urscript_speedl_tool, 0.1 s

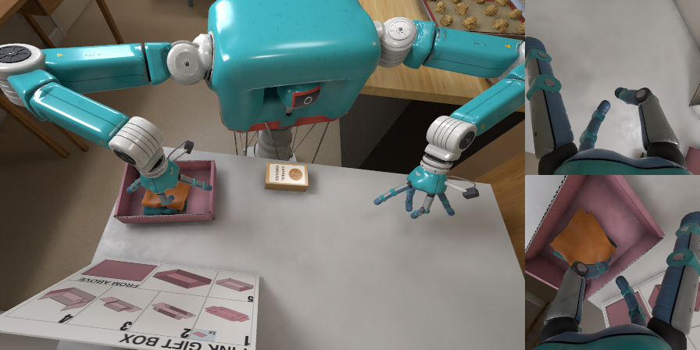R -203 597 262, 1 100 0, 5 0 -100, 19, tips 0 -16 123, 96 0 108, 0 16 124, -96 0 108. L 425 612 225, -7 84 -54, -12 -55 -83, 14, tips 0 14 123, 96 0 109, 0 -14 123, -96 0 108. Base. Camera 1488, 4 88 47, 100 -5 0

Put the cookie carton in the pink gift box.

speedl(in_tool([0.106, 0.006, -0.010, 0.00, 0.00, 0.00]), a=5) # right
rq_move(151) # right
set_thumb([0.000, -0.086, 0.000]) # right
set_index([0.000, 0.000, 0.000]) # right
set_middle([0.000, 0.085, 0.000]) # right
set_ring([0.000, 0.000, 0.000]) # right
speedl(in_tool([0.000, 0.000, 0.000, 0.00, 0.00, 0.00]), a=5) # left
rq_move(227) # left
set_thumb([0.000, 0.000, 0.000]) # left
set_index([0.000, 0.000, 0.000]) # left
set_middle([0.000, 0.000, 0.000]) # left
set_ring([0.000, 0.000, 0.000]) # left
set_base([0.000, 0.000, 0.00])
